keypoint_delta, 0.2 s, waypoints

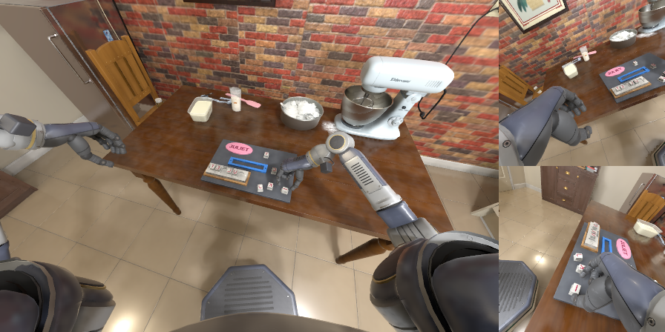R 141 548 333, -12 95 -29, -93 0 37, 21, tips 15 22 125, 15 73 126, 6 43 74, -10 40 66, -21 39 60. L -367 341 299, 26 97 -2, -20 3 -98, 30, tips 15 -24 124, 21 -69 125, 4 -69 125, -12 -70 122, -28 -72 109. Base. Camera 602, 0 79 61, 100 0 0

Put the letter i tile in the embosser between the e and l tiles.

R500511499491501503507501496t500506500i500493500m500500500r500500500l500500500 L500500500500500495501500504t500500500i500500499m500500500r500499500l500500500 B500500500
